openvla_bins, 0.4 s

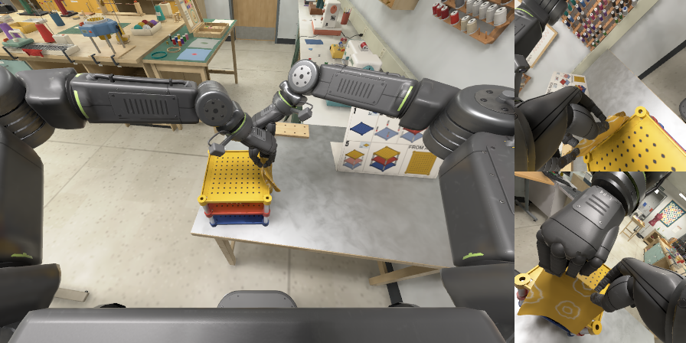R 14 -79 526, 0 69 72, -100 -1 1, 0, tips 14 33 103, 14 46 104, 6 38 53, -8 36 47, -18 35 43. L 14 -19 479, 0 57 82, -100 0 0, 0, tips 13 -34 103, 14 -46 104, 5 -38 53, -8 -36 47, -19 -35 43. Base. Head 0 52. Camera 642, 0 -61 -79

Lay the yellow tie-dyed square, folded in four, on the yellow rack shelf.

107 134 135 129 130 126 0 128 128 128 128 128 128 128 128 128 128 128 128 128 128 128 108 134 135 128 130 126 0 128 128 128 128 128 128 128 128 128 128 128 128 128 128 128 128 128 128 128 128
